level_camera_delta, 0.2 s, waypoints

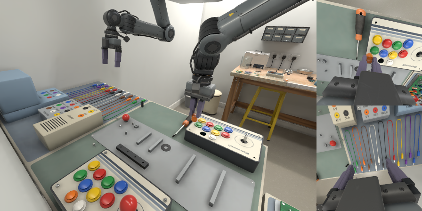R -244 177 779, -10 99 -14, -80 0 60, 94. L 159 290 487, 0 100 0, 80 0 -61, 17. Base. Camera 400, 2 48 88, 100 -4 0

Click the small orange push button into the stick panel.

R500500500500500500500 L521496457500500500483 B500500500
